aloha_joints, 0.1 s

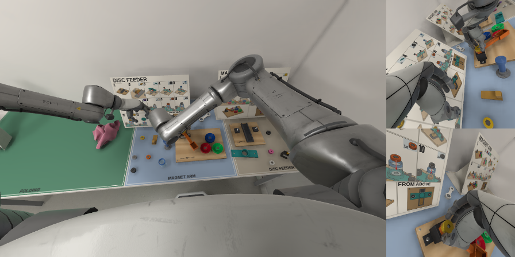R joints 81 15 -104 107 63 -100 170, 516 18 81, 0 0 -100, 58 -82 0, 32, tips 14 26 134, 26 73 136, 7 74 135, -12 47 61. L joints 87 69 -128 113 37 -3 44, 576 239 132, 0 -1 -100, -51 86 -1, 41, tips 14 -22 134, 25 -79 136, 7 -80 135, -11 -43 71. Torso joints 808. Base. Head -5 57. Camera 126 -4 693, 54 -5 -84, -9 -100 0
[1.526, 1.198, -2.228, 1.979, 0.652, -0.045, 0.776, 0.40, 0.014, -0.022, 0.134, 0.025, -0.079, 0.136, 0.007, -0.080, 0.135, -0.011, -0.043, 0.071, 1.412, 0.267, -1.821, 1.871, 1.093, -1.744, 2.965, 0.31, 0.014, 0.026, 0.134, 0.026, 0.073, 0.136, 0.007, 0.074, 0.135, -0.012, 0.047, 0.061, 0.808, 0.000, 0.000, 0.000, -0.087, 0.994]

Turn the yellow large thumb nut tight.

[1.526, 1.198, -2.228, 1.980, 0.652, -0.047, 0.776, 0.40, 0.014, -0.022, 0.134, 0.025, -0.079, 0.136, 0.007, -0.080, 0.135, -0.011, -0.043, 0.071, 1.434, 0.283, -1.865, 1.912, 1.029, -1.697, 2.897, 0.30, 0.015, 0.026, 0.134, 0.025, 0.074, 0.136, 0.007, 0.074, 0.135, -0.011, 0.044, 0.068, 0.808, 0.000, 0.000, 0.000, -0.087, 0.994]
